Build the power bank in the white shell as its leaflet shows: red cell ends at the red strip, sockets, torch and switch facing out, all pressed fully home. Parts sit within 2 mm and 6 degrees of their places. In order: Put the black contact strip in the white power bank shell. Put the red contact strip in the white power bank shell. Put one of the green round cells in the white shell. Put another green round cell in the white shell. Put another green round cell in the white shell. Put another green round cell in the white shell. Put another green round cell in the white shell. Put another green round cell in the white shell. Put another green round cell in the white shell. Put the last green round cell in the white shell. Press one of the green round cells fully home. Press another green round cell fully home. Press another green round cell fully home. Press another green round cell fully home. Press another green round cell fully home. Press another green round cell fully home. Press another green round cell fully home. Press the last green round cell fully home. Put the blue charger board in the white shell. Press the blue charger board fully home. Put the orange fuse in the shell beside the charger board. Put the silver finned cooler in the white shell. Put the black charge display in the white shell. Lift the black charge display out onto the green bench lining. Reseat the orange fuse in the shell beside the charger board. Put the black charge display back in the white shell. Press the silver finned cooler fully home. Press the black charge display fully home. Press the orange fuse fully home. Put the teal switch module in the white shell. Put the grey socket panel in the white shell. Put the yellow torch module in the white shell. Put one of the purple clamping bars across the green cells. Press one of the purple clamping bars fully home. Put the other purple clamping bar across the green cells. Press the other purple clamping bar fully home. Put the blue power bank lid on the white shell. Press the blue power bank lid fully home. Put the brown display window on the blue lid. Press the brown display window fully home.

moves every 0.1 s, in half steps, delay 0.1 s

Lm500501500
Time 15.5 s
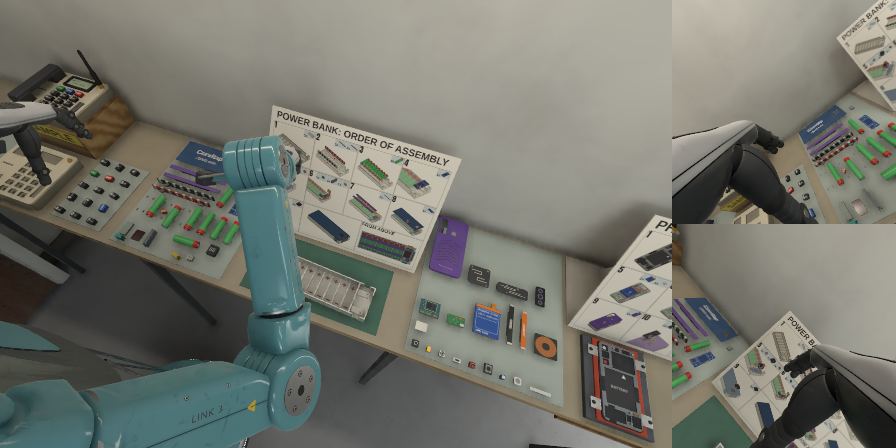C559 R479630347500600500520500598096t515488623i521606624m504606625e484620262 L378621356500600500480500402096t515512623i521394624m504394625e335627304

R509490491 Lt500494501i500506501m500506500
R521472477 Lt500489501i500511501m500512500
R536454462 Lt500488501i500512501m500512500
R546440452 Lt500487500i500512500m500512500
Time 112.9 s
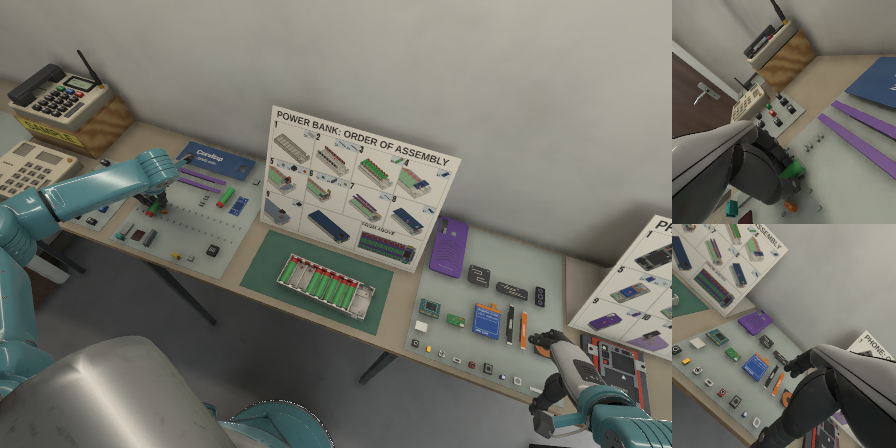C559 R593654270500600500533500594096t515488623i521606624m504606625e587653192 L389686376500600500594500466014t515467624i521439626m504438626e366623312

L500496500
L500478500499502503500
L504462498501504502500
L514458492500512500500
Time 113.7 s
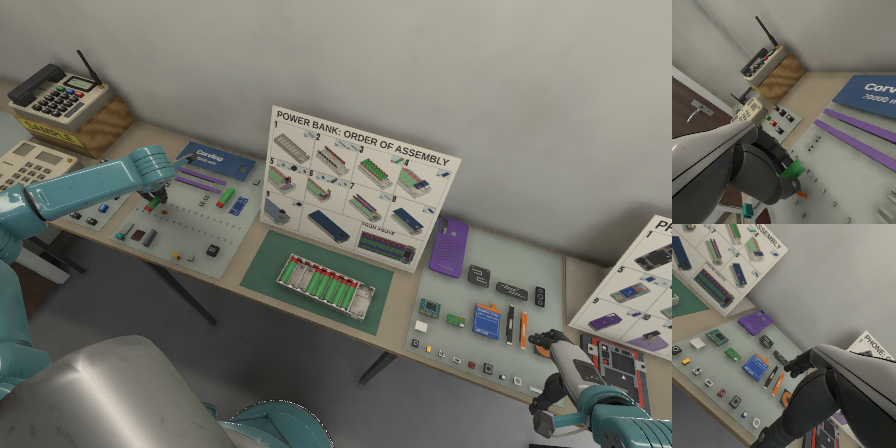C559 R593654270500600500533500594096t515488623i521606624m504606625e587653192 L397676371500600501582501443014t515467624i521439626m504439626e361618308

L582480455501578497500
L584484454501578497500
L584484454501578497500
L584488454498578496500
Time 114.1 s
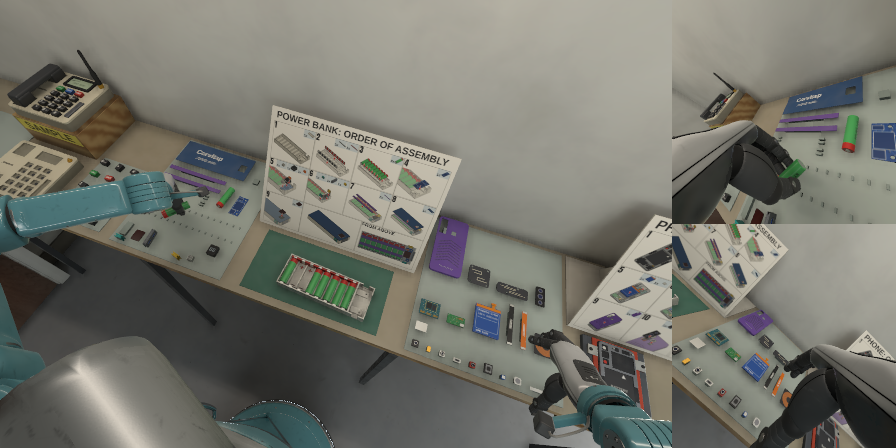C559 R593654269500600500533500594096t515488623i521606624m504606625e587653192 L415672361501600501538501407014t515467624i521439626m504439626e357618305

L584490454498578496500
L584492454498578496500e496494497
L584496454498580496500e501492502
L585498456498580496500
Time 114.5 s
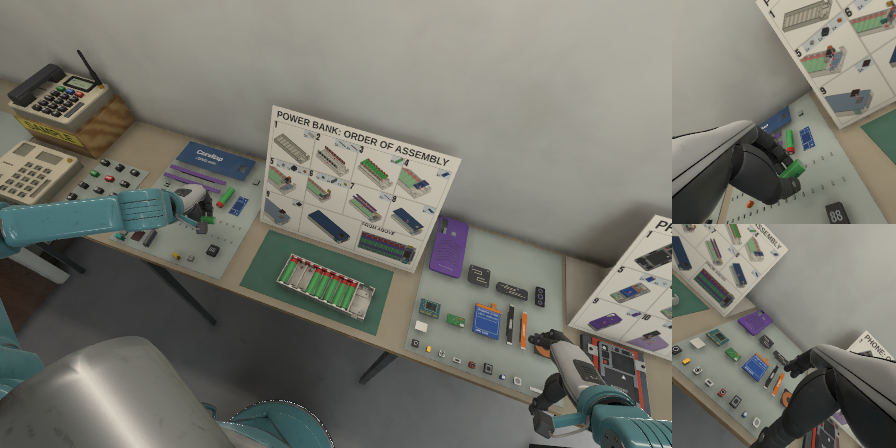C559 R593654270500600500533500594096t515488623i521606624m504606625e587653192 L433670351503600499480500402014t515467624i521439626m504439626e357617304

L585500456498578496500
L585504456498578496500
L585508456496578497500
L586510457496578497500e550498537
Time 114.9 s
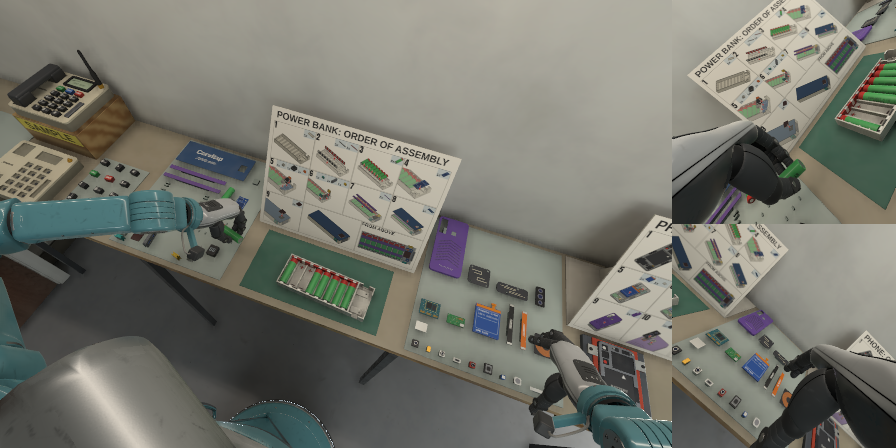C559 R593654270500600500533500594096t515488623i521606624m504606625e587653192 L451671341503600497429500429014t515467624i521439626m504439626e363617309

L588512456496580497500e562498542
L587514455496578497500
L585518456496578497500
L585518456497578499500
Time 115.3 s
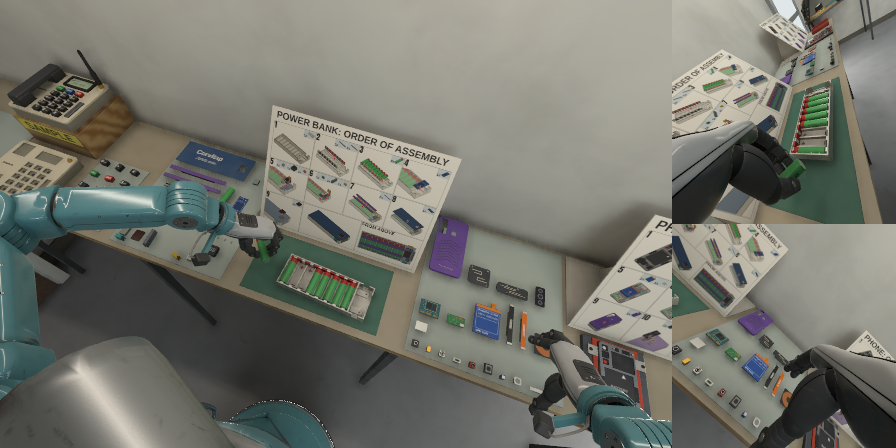C559 R593654270500600500533500594096t515488623i521606624m504606625e587653192 L470673332501600493402499480014t515467624i521439626m504439626e378618318

L583518457497576499500t500490498m501504498
L572516461499566498500
L554512470499550498500
L530506484500528500500
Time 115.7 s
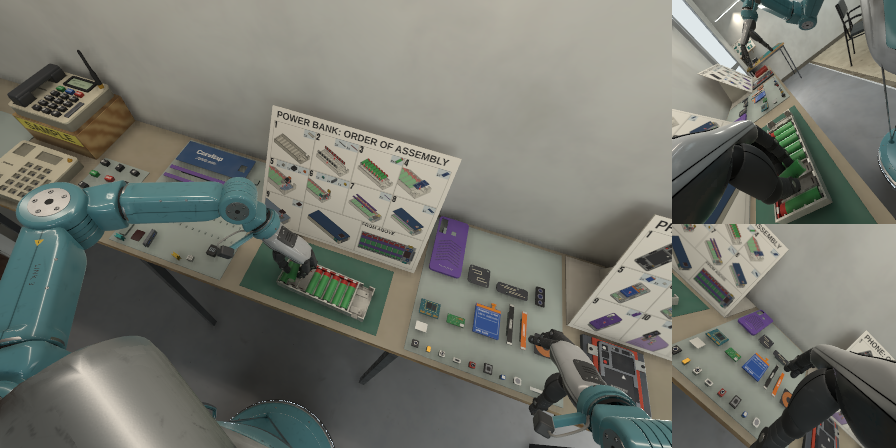C559 R594654270500600500533500594096t515488623i521606624m504606625e587653192 L486677323497600491405500531014t515468625i521439625m505439625e397624324

hold
hold
hold
hold
